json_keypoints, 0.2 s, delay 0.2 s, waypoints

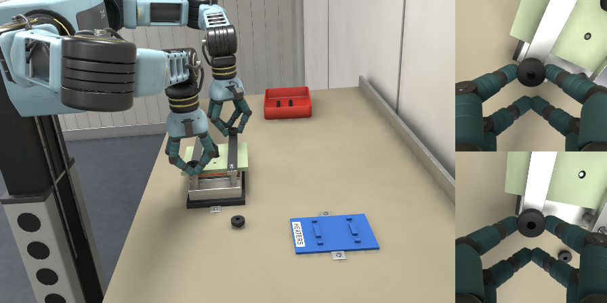R 314 -148 99, 0 0 -100, 98 21 0, 22, tips 18 -19 131, 19 19 131, -19 6 126, -19 -6 126. L 385 65 97, 0 0 -100, -91 -41 0, 22, tips 19 19 130, 19 -19 131, -19 -6 127, -19 6 127. Base. Camera 459 -1001 530, -7 90 -42, 99 4 -9
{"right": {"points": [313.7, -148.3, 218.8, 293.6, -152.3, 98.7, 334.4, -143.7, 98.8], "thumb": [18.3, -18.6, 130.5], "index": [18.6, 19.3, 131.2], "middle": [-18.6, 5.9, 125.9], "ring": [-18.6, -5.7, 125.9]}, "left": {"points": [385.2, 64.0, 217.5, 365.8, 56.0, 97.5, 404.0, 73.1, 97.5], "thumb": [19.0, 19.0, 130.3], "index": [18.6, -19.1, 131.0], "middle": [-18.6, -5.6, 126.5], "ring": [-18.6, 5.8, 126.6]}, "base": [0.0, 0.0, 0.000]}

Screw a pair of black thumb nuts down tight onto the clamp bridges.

{"right": {"points": [294.8, -140.8, 219.0, 286.8, -129.6, 99.0, 303.4, -152.2, 99.1], "thumb": [18.5, -2.7, 123.9], "index": [18.6, -6.9, 120.0], "middle": [-18.6, -3.2, 120.4], "ring": [-18.6, 3.8, 120.6]}, "left": {"points": [404.1, 61.2, 218.1, 393.9, 70.5, 98.1, 414.5, 52.5, 98.1], "thumb": [18.9, 2.7, 124.3], "index": [18.6, 7.1, 119.1], "middle": [-18.6, 4.0, 120.8], "ring": [-18.6, -3.6, 120.6]}, "base": [0.2, 0.6, 0.000]}
